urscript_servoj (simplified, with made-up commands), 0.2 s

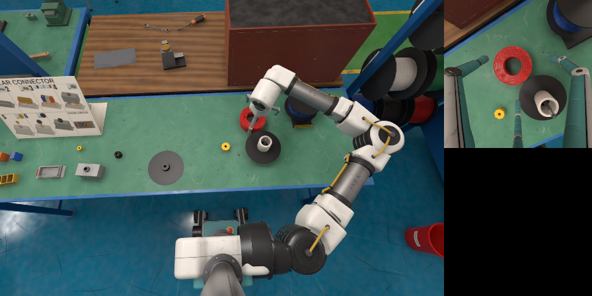R joints 101 49 -92 105 -102 88 26, 577 -192 125, 29 -10 -95, -83 -51 -20, 148, tips 0 -80 200, 70 41 200, -70 40 200. Torso joints 305. Base. Camera 95 -11 985, 36 -1 -93, -5 -100 0
servoj([1.7671, 0.8548, -1.6005, 1.8311, -1.7807, 1.5306, 0.4471])
rq_move(39)
set_thumb([0.000, -0.080, 0.200])
set_index([0.070, 0.041, 0.200])
set_middle([-0.070, 0.040, 0.200])
set_torso([0.305])
set_base([0.000, 0.000, 0.0000])

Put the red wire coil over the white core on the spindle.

servoj([1.7502, 0.7454, -1.6296, 1.7147, -1.8396, 1.5609, 0.5021])
rq_move(32)
set_thumb([0.000, -0.083, 0.200])
set_index([0.073, 0.042, 0.200])
set_middle([-0.072, 0.041, 0.200])
set_base([0.000, 0.000, 0.0002])
